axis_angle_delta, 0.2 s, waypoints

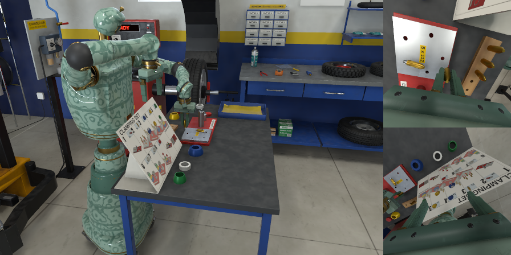R 379 -219 340, 0 0 -100, -26 -97 0, 95. L 438 96 79, -1 0 -100, -100 -1 1, 15. Base. Camera 817 -1325 723, -21 88 -41, 97 23 -1

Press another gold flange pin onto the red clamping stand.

right position: 0.0 0.0 0.0; rotation: 0.80 0.60 -0.01 0.1
left position: 4.4 -1.8 -0.1; rotation: -0.10 -0.99 -0.06 0.5; gripper: 0.0
